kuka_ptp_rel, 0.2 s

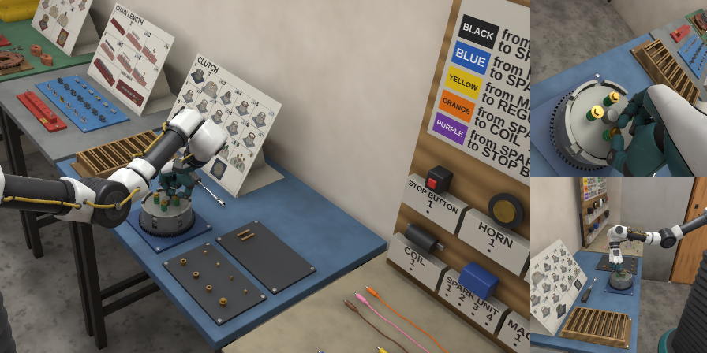R joints 47 22 57 49 -102 -80, 554 -345 950, -2 -7 -100, 25 97 -8, 2, tips 17 35 106, 18 59 108, 7 44 70, -10 40 63, -21 39 57. Torso joints 432. Base. Camera -543 -845 1852, 80 20 -57, 28 -96 7

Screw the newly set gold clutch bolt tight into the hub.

PTP_REL {A1 -7.80, A2 1.49, A3 12.32, A4 -1.10, A5 7.75, A6 21.64}
GRIP(0.0)
SET_thumb({thumb_x -0.3, thumb_y -1.1, thumb_z -0.1})
SET_middle({middle_x 0.0, middle_y 0.0, middle_z -1.0})
SET_ring({ring_x 0.0, ring_y 0.0, ring_z -1.0})
SET_little({little_x 1.0, little_y 1.1, little_z -2.7})
